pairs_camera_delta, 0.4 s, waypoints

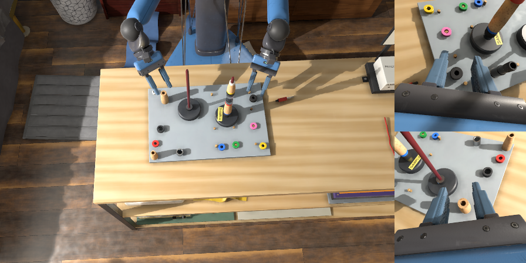R -123 -155 1320, 43 83 36, -83 51 -20, 41. L 214 -150 1353, -30 89 34, -92 -36 15, 41. Base. Camera 1290, 0 -37 -93

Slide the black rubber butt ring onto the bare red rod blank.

R: position x=+0 y=+2 z=+6 | L: position x=+0 y=+2 z=+6 | base forward=+0 left=+0 turn_left=+0.0
